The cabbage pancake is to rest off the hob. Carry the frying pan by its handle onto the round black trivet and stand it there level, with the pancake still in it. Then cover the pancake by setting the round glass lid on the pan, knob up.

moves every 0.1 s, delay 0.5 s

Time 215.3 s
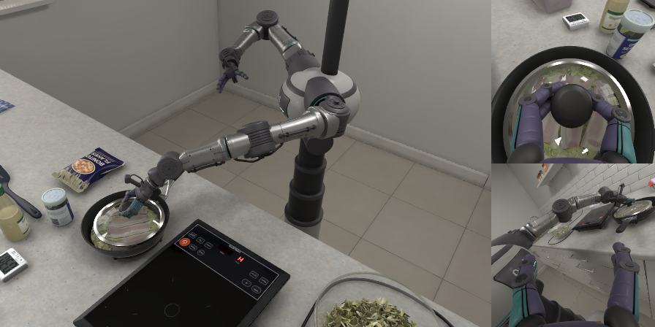C538 R489645543509507401409541494083t500450596i508549597m492549597e521624625 L422677428427562471465502594019t500517594i508485596m492488595e506640454

Lt500500499i500499500m500499500
Lt500501500i500497500m500497500
Lt500506500i500493500m500491501
Lt500511501i500489501m500483502
Lt500511501i500489500m500479501
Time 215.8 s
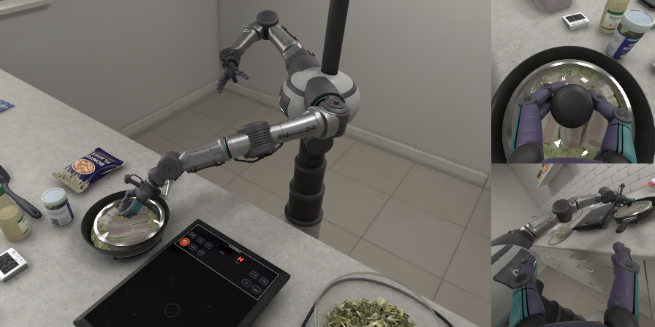C538 R489645543509507401409541494083t500450596i508549597m492549597e521624625 L422677428427562471465502594023t500520595i508484596m492487595e506641454

Lt500506501i500492500m500481500
Lm500494500
Lm500502500
Lm500505501
hold
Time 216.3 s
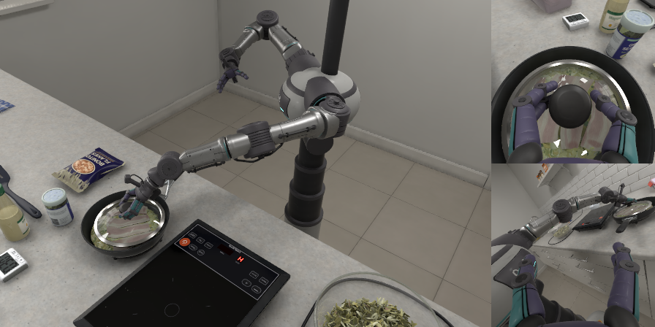C538 R489645543509507401409541494083t500450596i508549597m492549597e521624625 L422677428427562471465502594040t500527595i508476597m492477596e506641454

hold
L503493501t500502500i500498500m500499500
L506486503t500505500i500495500m500495500
L512479505501500499500t500508500i500492500m500492500
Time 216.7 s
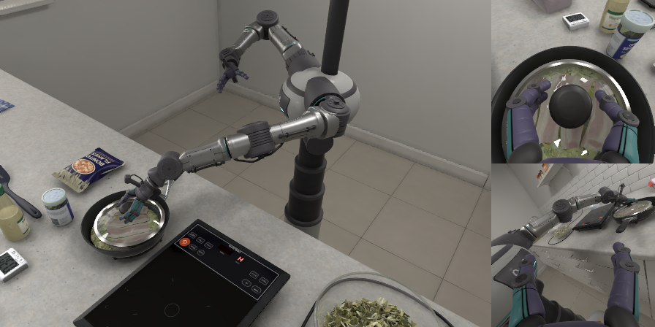C538 R489645543509507401409541494083t500450596i508549597m492549597e521624625 L422677428427562471465502594051t500531596i508470596m492467596e506641454

L517474506501500498500t500510500i500489500m500490500
L524470509502499496500t500511500i500489500m500489500
L529468511503499494500
L531468512504500492500
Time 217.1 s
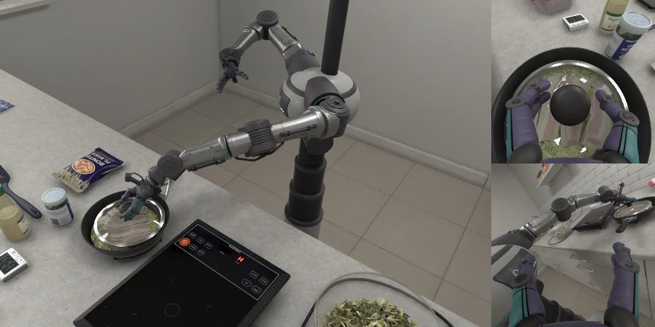C538 R489645543509507401409541494083t500450596i508549597m492549597e521624625 L422675429427562471465502594051t500532596i508469597m492469597e507639453

L531470513504500491500
L528473512503499492500
L524477510503499494500
L518483507503500495500
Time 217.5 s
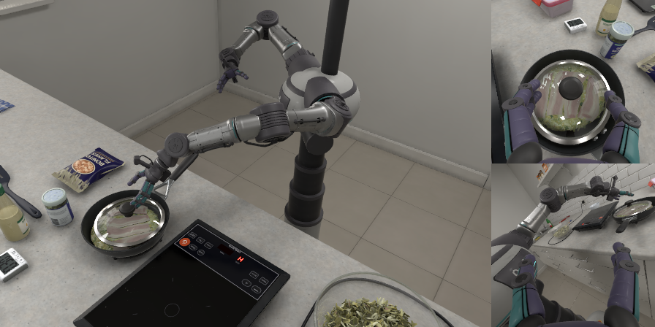C538 R489645543509507401409541494083t500450596i508549597m492549597e521624625 L431663432430566472464502593075t500544596i508457597m492457597e514624447

L511489504
L505495502501500498500
hold
L500500500500500500500
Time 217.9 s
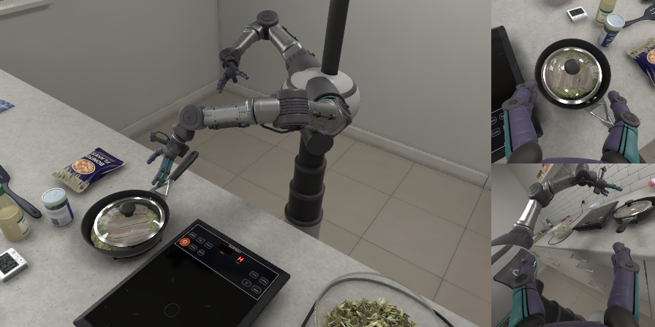C538 R489645543509507401409541494083t500450596i508549597m492549597e521624625 L444651437438575475463501593080t500546596i508455597m492454597e524612443

hold
hold
hold
hold
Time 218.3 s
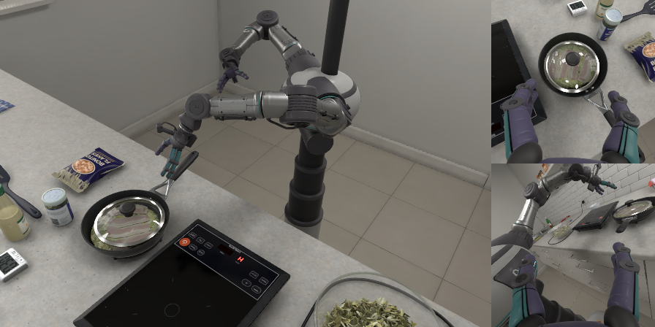C538 R489645543509507401409541494083t500450596i508549597m492549597e521624625 L448647439442578477463500593080t500546596i508455597m492454597e529609442

hold
hold
hold
hold
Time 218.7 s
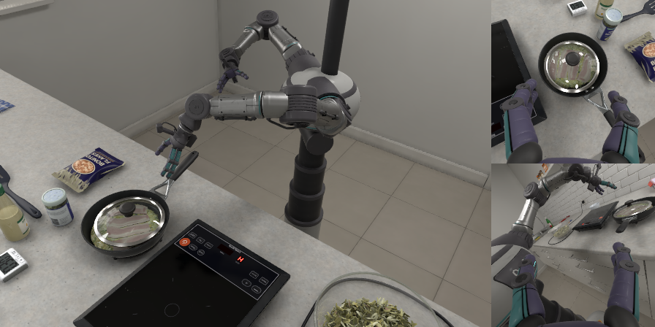C538 R489645543509507401409541494083t500450596i508549597m492549597e521624625 L448647439441578477463500593080t500546596i508455597m492454597e529609442

hold
hold
hold
hold
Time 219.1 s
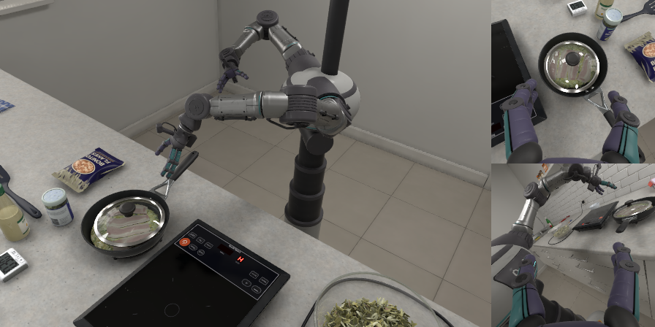C538 R489645543509507401409541494083t500450596i508549597m492549597e521624625 L448647439441578477463500593080t500546596i508455597m492454597e529609442

done
